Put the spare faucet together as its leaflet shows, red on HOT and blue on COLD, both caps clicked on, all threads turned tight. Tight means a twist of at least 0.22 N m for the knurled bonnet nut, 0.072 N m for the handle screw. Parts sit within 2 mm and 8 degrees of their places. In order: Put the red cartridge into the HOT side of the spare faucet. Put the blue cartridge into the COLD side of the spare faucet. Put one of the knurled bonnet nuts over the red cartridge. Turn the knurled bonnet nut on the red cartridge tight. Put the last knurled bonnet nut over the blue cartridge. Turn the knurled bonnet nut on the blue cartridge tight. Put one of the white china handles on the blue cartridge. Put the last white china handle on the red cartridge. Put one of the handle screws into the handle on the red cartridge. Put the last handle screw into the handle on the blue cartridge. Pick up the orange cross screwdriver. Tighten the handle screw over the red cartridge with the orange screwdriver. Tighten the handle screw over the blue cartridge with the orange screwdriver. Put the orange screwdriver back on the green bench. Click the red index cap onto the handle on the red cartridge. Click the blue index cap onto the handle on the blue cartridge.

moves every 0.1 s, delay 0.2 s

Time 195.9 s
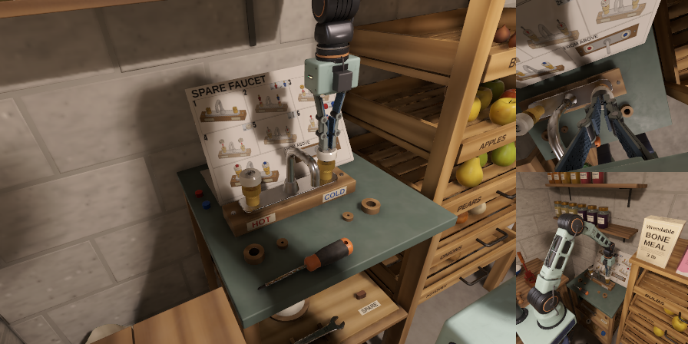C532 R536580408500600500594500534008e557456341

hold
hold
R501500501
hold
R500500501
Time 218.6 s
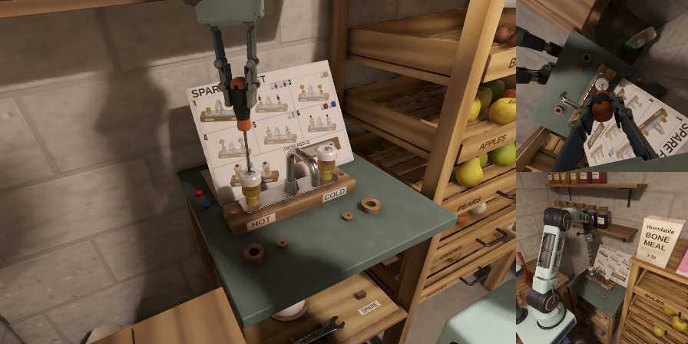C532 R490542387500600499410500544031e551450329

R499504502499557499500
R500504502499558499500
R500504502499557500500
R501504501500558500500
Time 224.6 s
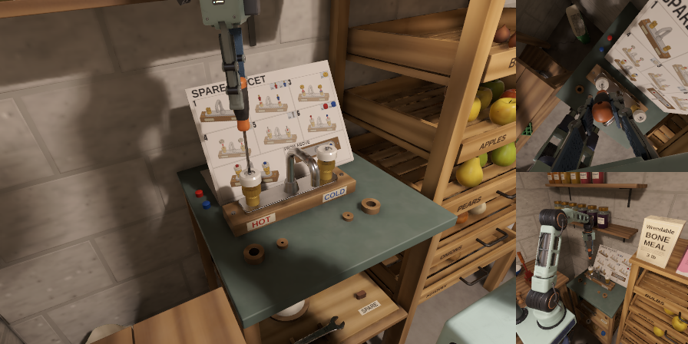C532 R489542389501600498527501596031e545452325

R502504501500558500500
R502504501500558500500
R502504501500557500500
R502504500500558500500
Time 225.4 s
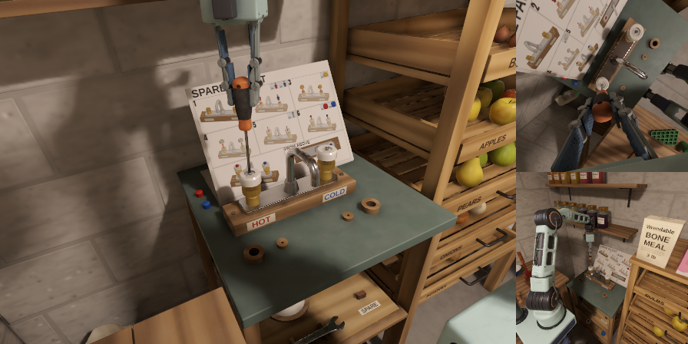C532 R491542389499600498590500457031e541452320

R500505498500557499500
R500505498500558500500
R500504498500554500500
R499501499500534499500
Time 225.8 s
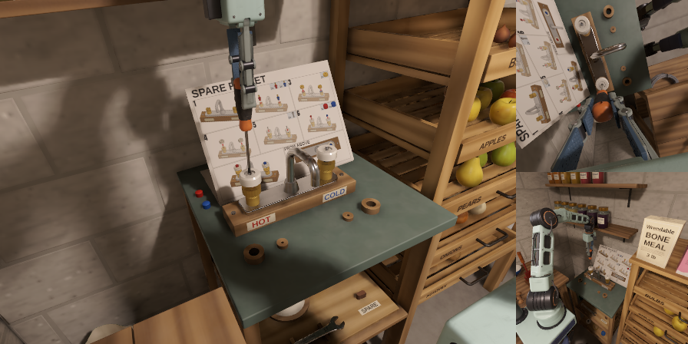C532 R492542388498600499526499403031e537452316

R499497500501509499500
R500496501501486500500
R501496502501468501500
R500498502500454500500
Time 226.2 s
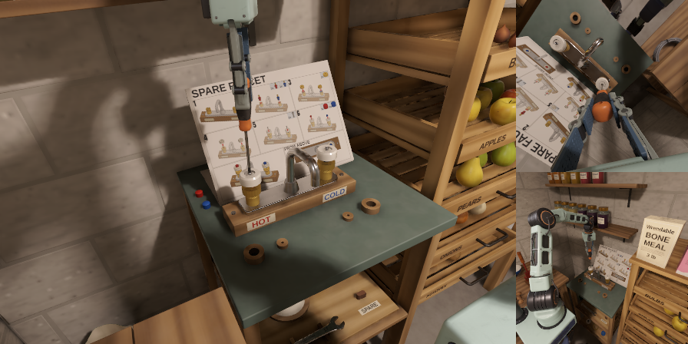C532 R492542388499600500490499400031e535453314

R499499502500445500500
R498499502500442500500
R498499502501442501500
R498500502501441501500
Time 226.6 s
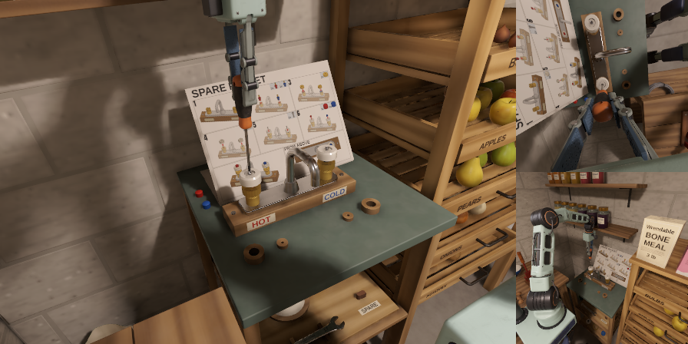C532 R491541389499600499559500419031e538452317

R498500501500442500500
R497500500500441500500e502502507
R497500500500441500500
R497500499501442500500
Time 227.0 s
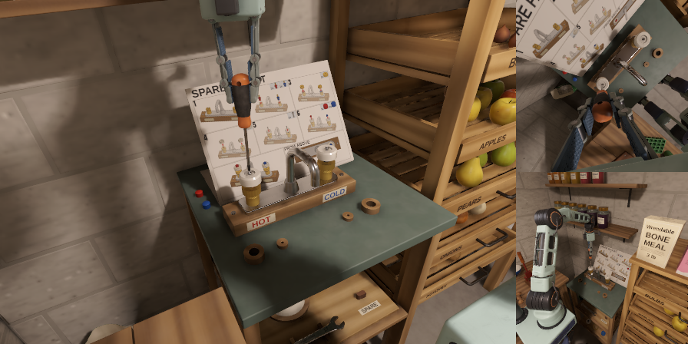C532 R491541390499600498600500495031e541452321

R498500499501441500500
R498500498500442500500
R498500498500441500500
R499500497501442500500
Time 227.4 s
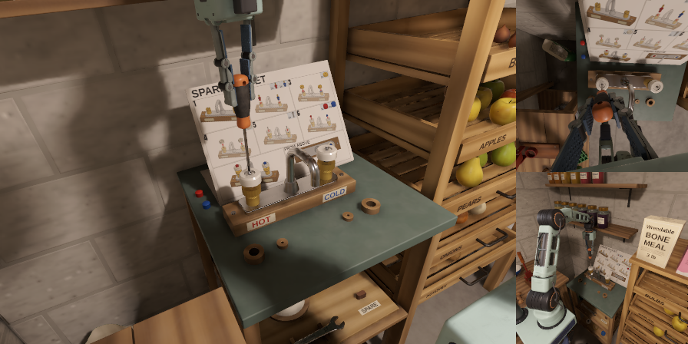C532 R489541389501600498567501575031e543452323

R500499497501441500500
R501499497500441500500
R501500497500441500500
R501500497500441500500
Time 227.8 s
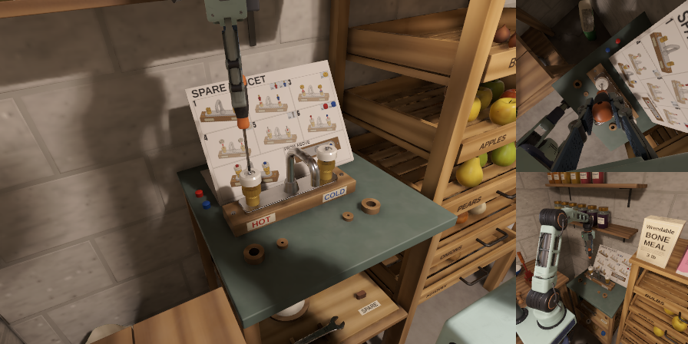C532 R489541388501600500484500599031e546451325

R502499498500441500500
R503500499500441500500
R502500499500444500500
R501500499500466501500e503498499
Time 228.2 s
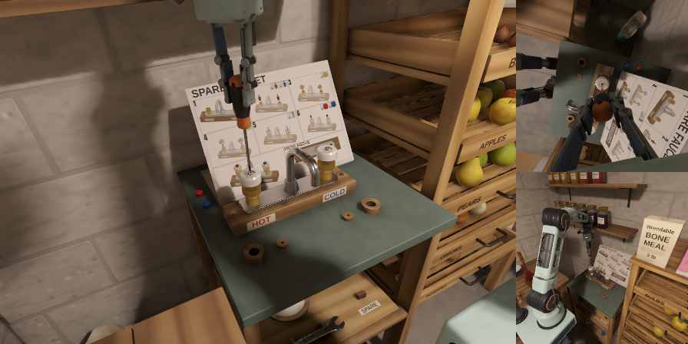C532 R490541387501600500413501549031e550451327

R500500500500489501500
hold
hold
R501501499
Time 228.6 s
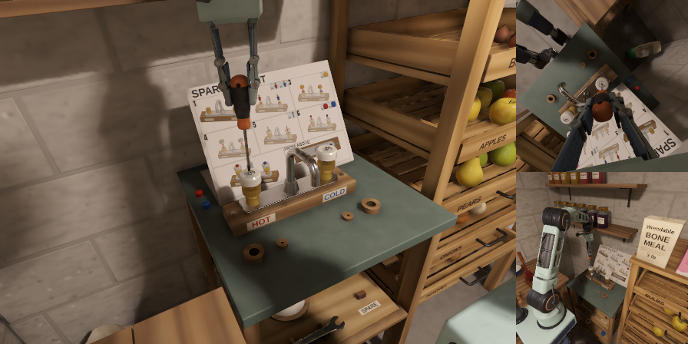C532 R490541387500600500400500509031e552450328

R501502499
R500504499
R500506500500504499500
R499505500500524499500
R499504501499545500500
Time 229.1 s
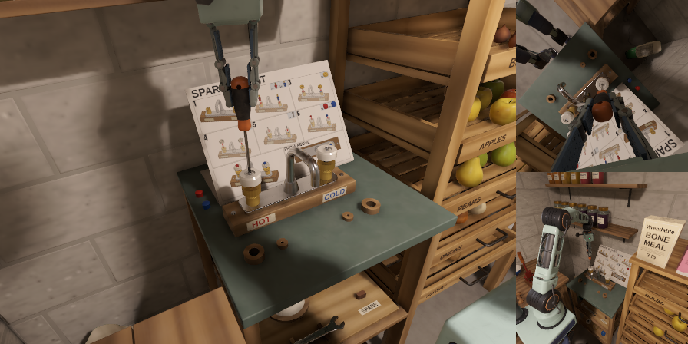C532 R490542387500600500400500510031e552450328

R498504502499554500500
R498504502499558499500
R499504502499558499500
R500504502499559500500
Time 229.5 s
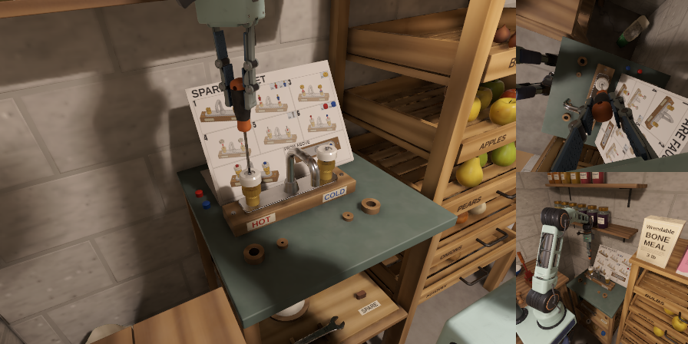C532 R490542387500600500421500561031e550450327

R500504502499558500500
R500504502499558500500
R500504502499558499500
R501504502499558500500
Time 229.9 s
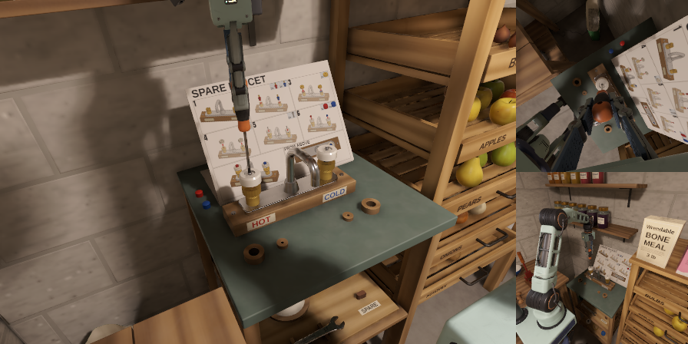C532 R489542388500600499495501600031e547451325

R501504501499558500500
R501504501499559500500
R501504500499557500500
R502504500499557500500e491501492
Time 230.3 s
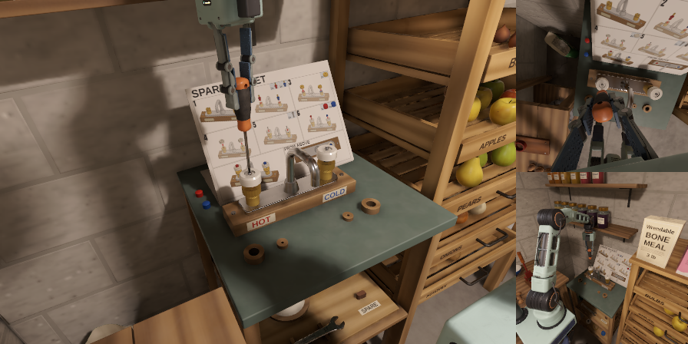C532 R490542389500600499574501568031e544451323

R502504500499559500500e490501491
R501504499499558500500e491502492
R501504499499558500500
R501504498500557500500
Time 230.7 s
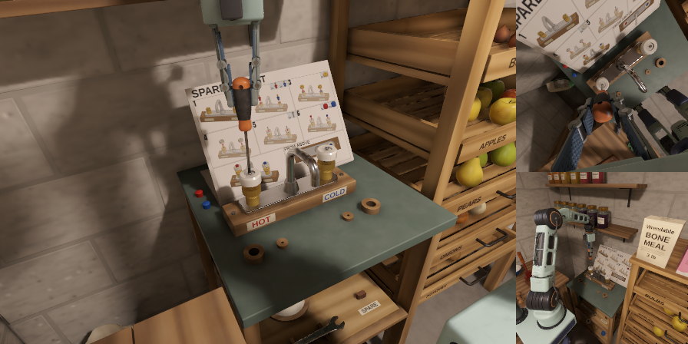C532 R491542389499600499599501488031e540452320

R501504498500558500500
R500504498499559500500
R500504498499558500500
R499503498500553500500
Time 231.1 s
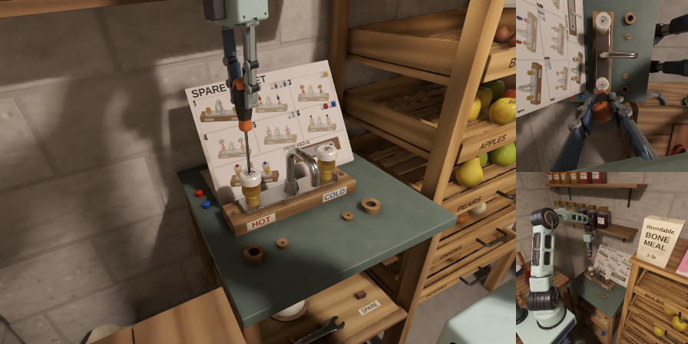C532 R492543388499600500555500417031e538452316

R499500498500534500500
R500497500500510500500
R500495501500486500500
R500496502500467500500
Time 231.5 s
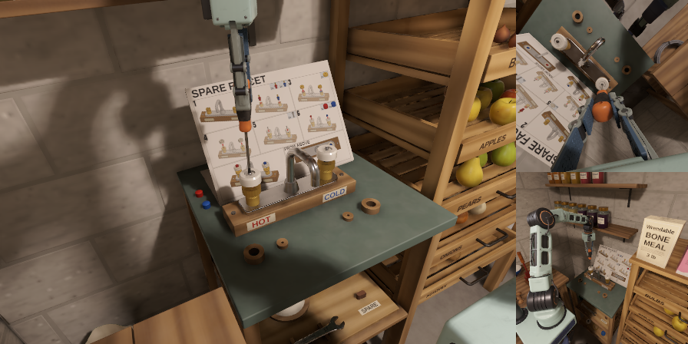C532 R491543387499600500487500401031e535453313

R500498502500453500500
R500499503500446500500
R499499502501443501500
R498500502501441501500e505499506
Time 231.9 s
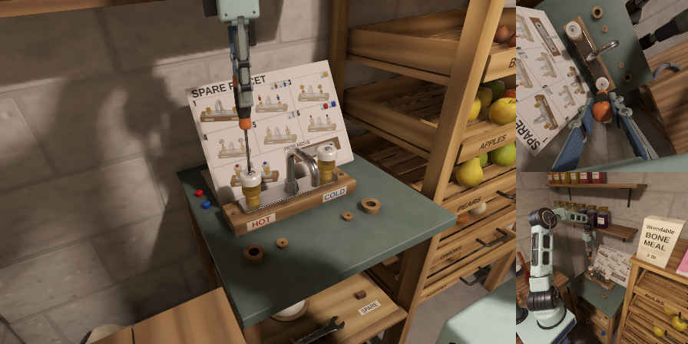C532 R491541388499600499530500405031e537452315

R498500501501441500500
R497500500500441499500
R499500501500442500500
R498500500500441500500
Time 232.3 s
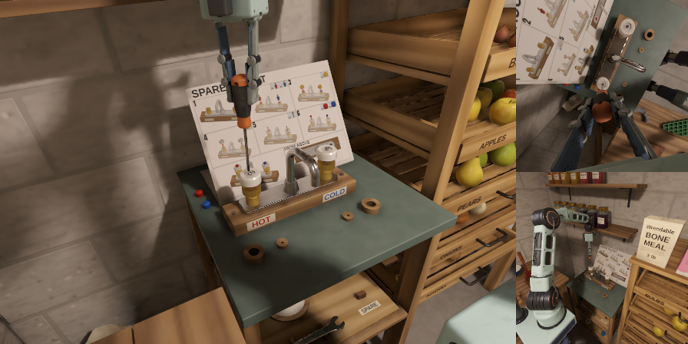C532 R491541389499600499593501463031e540452318

R498499499501442500500
R498499499501441500500
R498500499500441500500
R499500498500442500500
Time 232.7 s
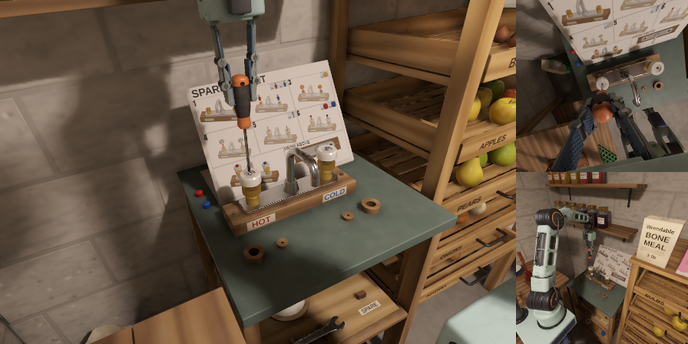C532 R490541389500600499588501548031e543451322

R499500497500442500500
R500499498500442500500
R500500498501442500500
R500500498500442501500
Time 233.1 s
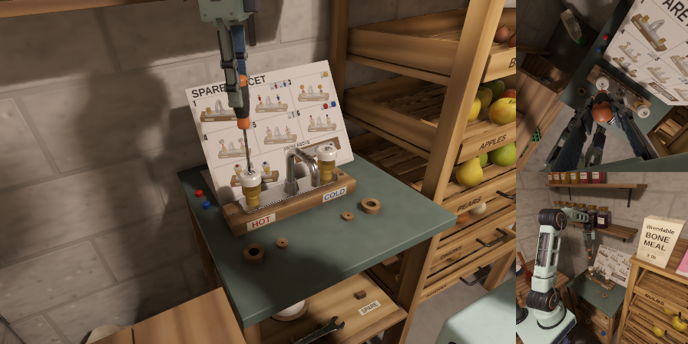C532 R489541388501600499516501599031e546451325

R501499497500441500500
R502500499501442500500
R502500499501441500500e507498501
R502500499500446500500
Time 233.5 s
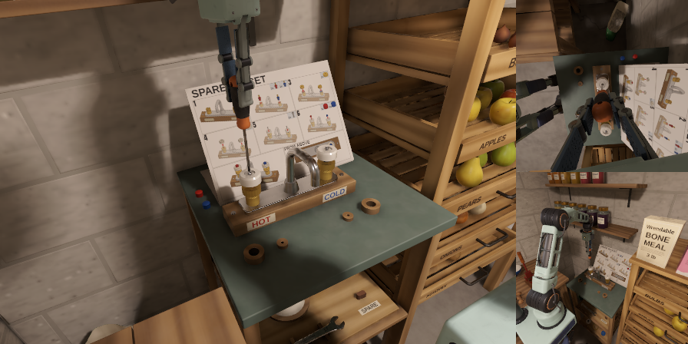C532 R489541387501600499434501575031e549451327

R501500499500466500500
R501500500500488500500
hold
R500499500500500500500
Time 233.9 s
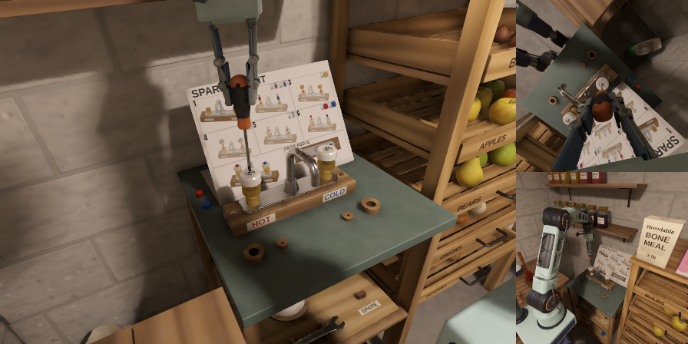C532 R490541387501600500401501511031e552450328

hold
R500501500
R500503500
R500505500
R500506500500504500500
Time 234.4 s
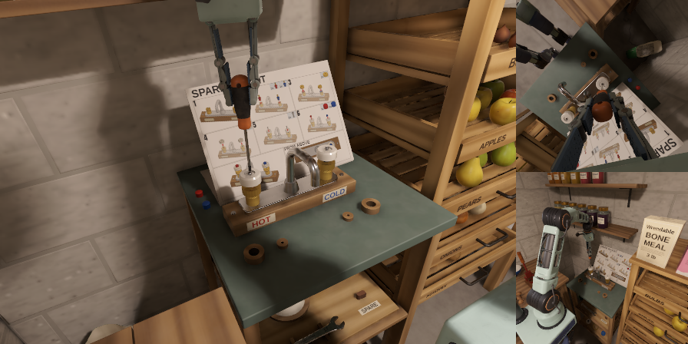C532 R490541387500600500400500510031e552450328

R499505500500524500500
R498504500500545499500
R497504501499556499500
R498504502499558499500
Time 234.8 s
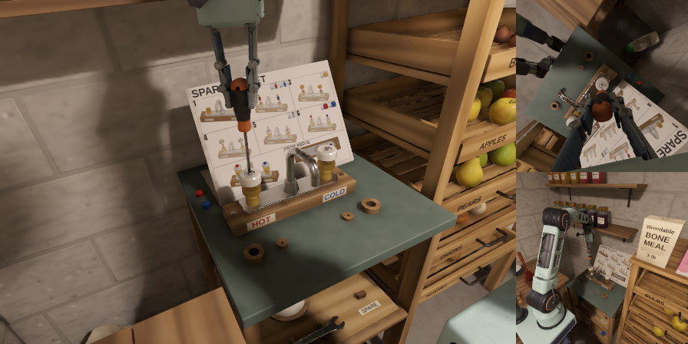C532 R490543387500600500406500533031e552450328

R499504502499558500500
R500504502499557500500
R500504502499557500500
R499504502499557499500
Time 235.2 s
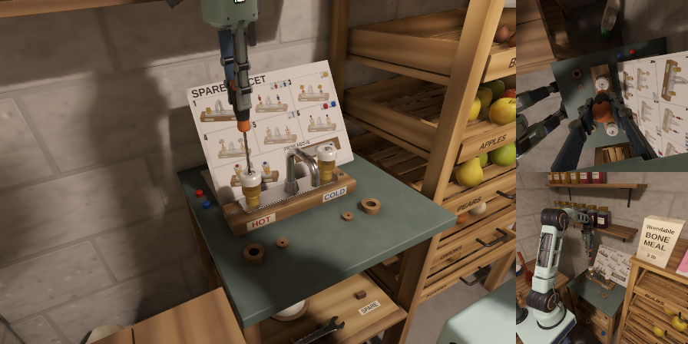C532 R489543388501600499464501593031e548451327

R500504502499558499500e489502494
R501504502499558500500e490501493
R502504501500557500500
R501504501500558500500
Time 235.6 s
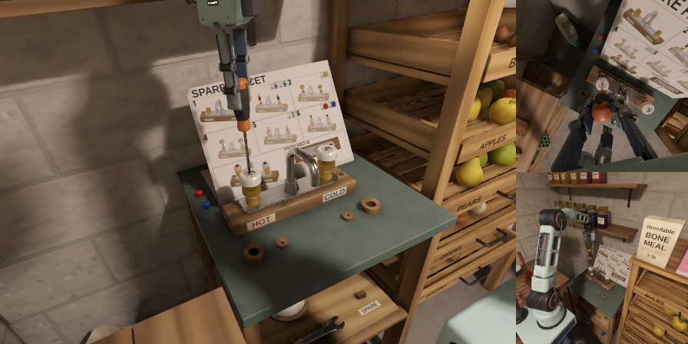C532 R489543389501600498548501588031e544452325

R502504501500559500500
R502504501499557500500
R502504500500557500500
R502504499500558500500
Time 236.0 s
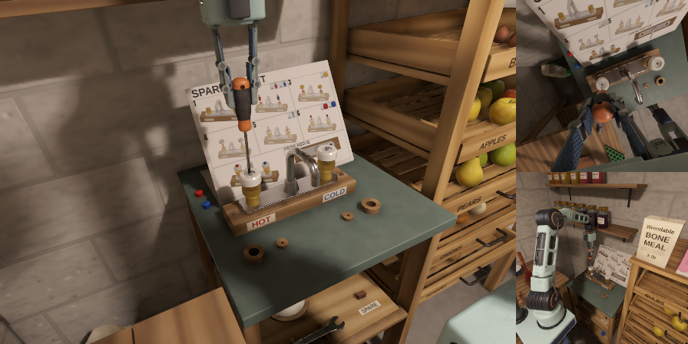C532 R490543389499600498598501521031e541452322

R502504499500558500500
R501504499500559500500
R501504498500559500500
R500504498500558500500e489503488
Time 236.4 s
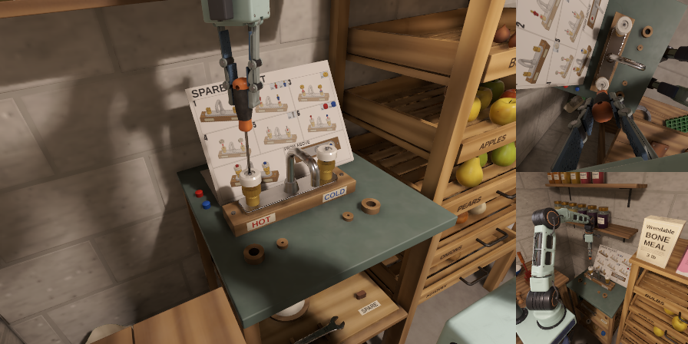C532 R491543389498600499579500439031e539452319

R500504498500558500500
R499503498500553499500
R500500499500535499500
R500496500500510500500
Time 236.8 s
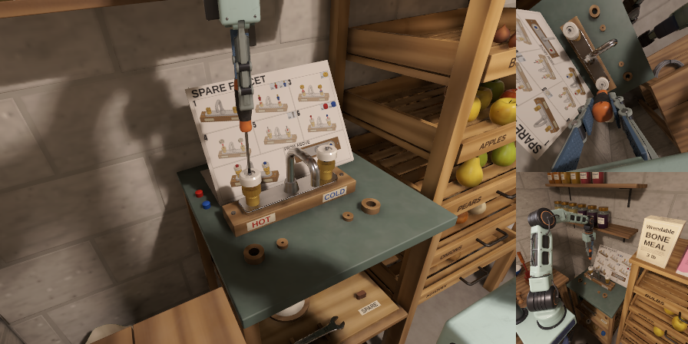C532 R492543388499600500506500400031e535453314

R501495501501486500500
R500496502501468500500
R500498502500454500500
R499499503500445500500
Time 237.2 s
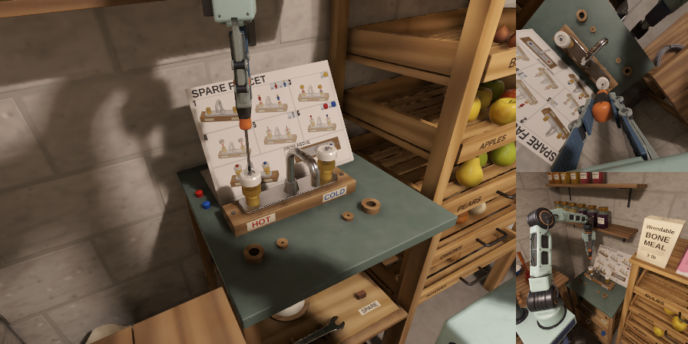C532 R492541388499600501502501400031e535453313

R499499502500443500500
R498499502501441500500
R498500501500441501500
R498500501500442501500
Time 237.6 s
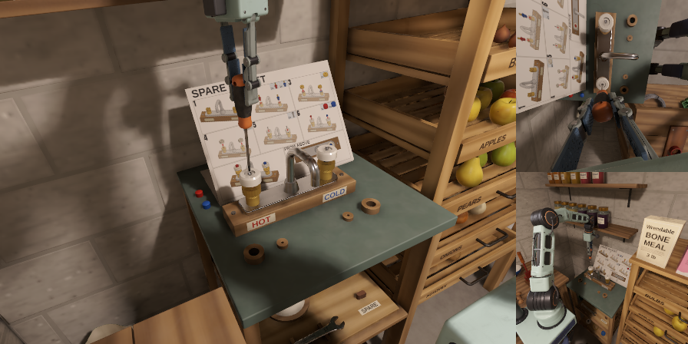C532 R491541389499600499575500434031e538452317

R498500501500441500500
R497500500501441500500
R497500499501441500500e503500504
R498500498500442500500
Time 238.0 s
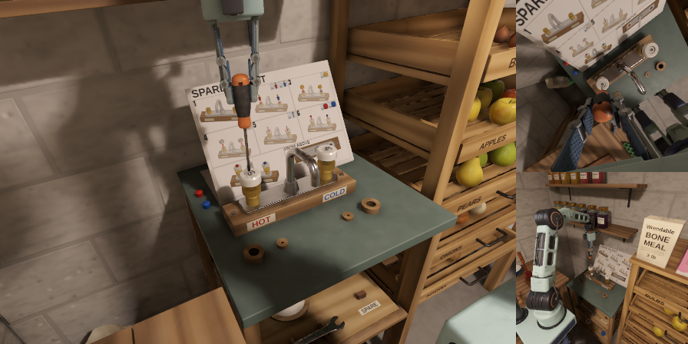C532 R490541389499600498598501518031e542452321

R498500497500441500500
R499500498501441500500
R499499498501442500500
R499499498500442500500
